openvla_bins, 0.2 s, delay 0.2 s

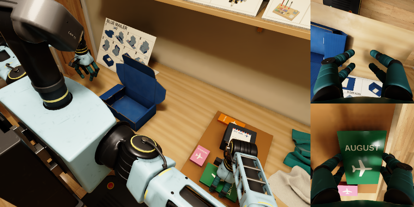R 253 296 704, -2 69 72, -55 60 -59, 84, tips 18 -50 131, 19 50 131, -19 50 132, -19 -50 132. L -341 -144 940, -2 69 72, -92 -29 25, 34, tips 18 25 131, 19 -25 131, -19 -25 131, -19 24 131. Base. Camera 743, 2 -69 -72

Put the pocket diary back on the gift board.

128 128 128 128 128 128 159 128 128 128 128 128 128 128 128 128 128 128 128 128 128 128 128 128 128 77 128 128 128 128 128 128 128 128 128 128 128 128 128 128 128
